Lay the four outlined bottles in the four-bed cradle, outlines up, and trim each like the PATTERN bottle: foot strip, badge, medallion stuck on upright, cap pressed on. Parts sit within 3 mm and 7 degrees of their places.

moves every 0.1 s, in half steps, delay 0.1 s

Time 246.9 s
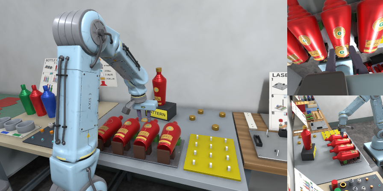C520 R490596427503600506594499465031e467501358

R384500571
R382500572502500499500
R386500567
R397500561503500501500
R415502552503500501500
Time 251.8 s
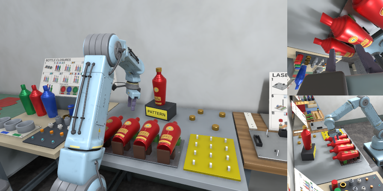C520 R484593456472596492526500404047e478515387

R619528493498562527500
R621528496502564525500
R622526498506564525500
R622526498509564525500
R627528498511564524500
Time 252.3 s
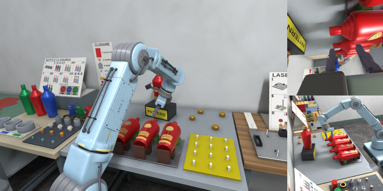C520 R514600455452587514472500404047e494522388

R625526499514562522500
R628528499517564520500
R629528501521564518500
R630526500523564514500
R630524500524564511500
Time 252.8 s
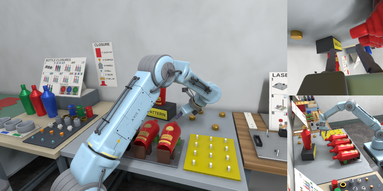C520 R553608455459570559418500443047e517535383

R632524499525564510500
R634526498526564507500
R624524497525560503500
R603522498522552500500
R568526499513534499500
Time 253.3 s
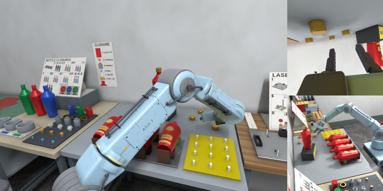C520 R588615454497551586400499497047e529545379

R533530500506516498500
R511520502503506498500
R499508503
hold
hold
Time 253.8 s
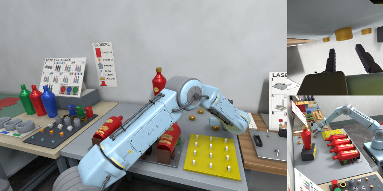C520 R595620454508547588400500509047e531549379

R497514502
R495530503
R497536502
R497530499
R496522500
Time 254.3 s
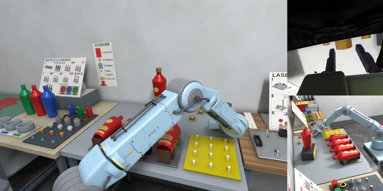C520 R594625454508547588400500509047e532551379

R493512500500500500460
R493504500500500500460
R497500499500500500460
R500500500500500500464
hold
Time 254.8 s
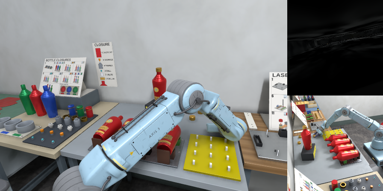C520 R593628454508547588400500509035e533552380

hold
R500496500
R497476499
R494452494494502499500
R475430476479508497500
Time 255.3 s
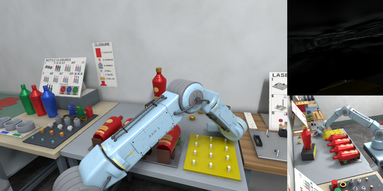C520 R593626454508547588400500509034e532551379

R452420457463512498500
R431424451454516498500
R422438455447518498500
R416454468448518497500
R415472485454516498500e393452525
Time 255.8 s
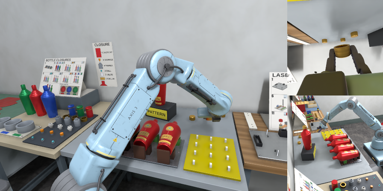C520 R576605443520576563402509520034e501522382

R414486495458516501500e406468524
R408490501458516501500e408480530
R404496509456516502500e411490535
R402500510455516500500e418500538
R400500511455516500500e416510544
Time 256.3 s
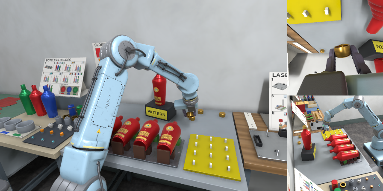C520 R551602443525593526406518529034e477517390

R397500513454516503500
R397498521454518503500
R406498531454518503500
R410500541453516504500
R426502547457514504500
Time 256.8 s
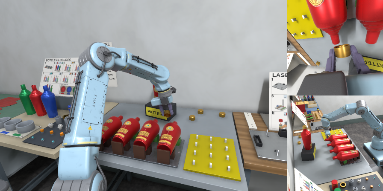C520 R527601448524596487409527533034e460523401

R444500554463514505500
R458502557468512506500
R470516545477508505500
R481528526487506501500
R493524512
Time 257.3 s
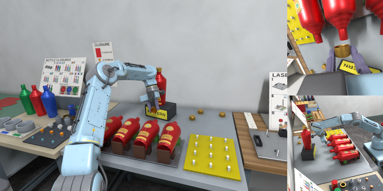C520 R512602461517588455412534533034e459542418

R498510504
hold
hold
R503516498
R510530496
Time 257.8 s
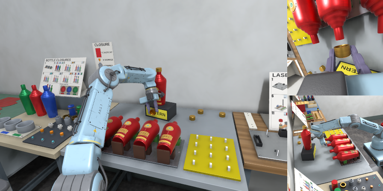C520 R512605462516587453412534533034e459545420

R513536494500498500500
R512532492
R510532494
R508530495
R505520490
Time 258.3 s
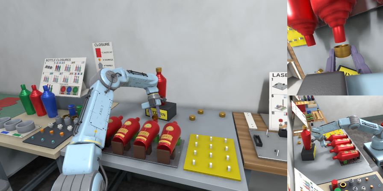C520 R514613461517587453412534532034e460548421

R498508485498500501500
R494502483495502503500
R495502484492502503500
R494502483492504503500
R491500482492504503500
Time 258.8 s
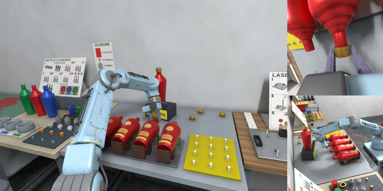C520 R514616457515585449412534532034e459548421

R492500479
R490502478
R493502481
R493502485497500502500
R496502493
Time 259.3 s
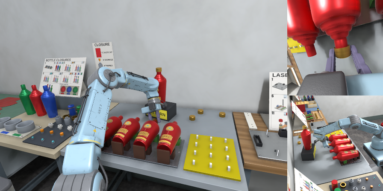C520 R513616454514584448412535533034e457546420

R500502500
R502502506
R503502512
hold
hold
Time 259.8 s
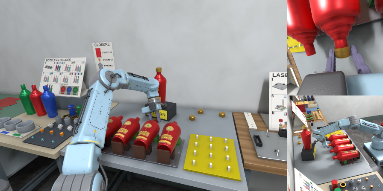C520 R514617455513584447412534532034e459548422

hold
R497500495
R495500489
R495500489
R497500495500502500510
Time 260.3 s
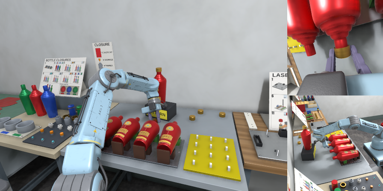C520 R513616454513584447412534532034e458547421

hold
hold
hold
hold
R500496500
R502488499500500500503
